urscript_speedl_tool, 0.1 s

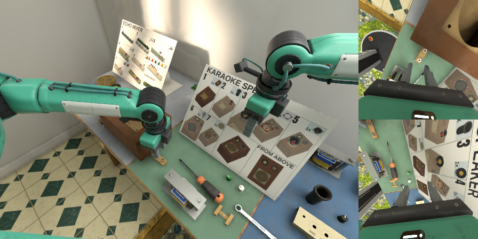R 207 368 316, 1 100 0, 69 0 73, 50. L -69 506 325, 1 100 -1, 38 0 92, 32. Base. Camera 592, 0 73 68, 100 0 0

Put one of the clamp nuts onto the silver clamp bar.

speedl(in_tool([0.000, 0.000, 0.000, 0.00, 0.00, 0.00]), a=5) # right
rq_move(140) # right
speedl(in_tool([0.003, -0.003, 0.080, 0.00, 0.00, 0.00]), a=5) # left
rq_move(182) # left
set_base([0.000, 0.000, 0.00])
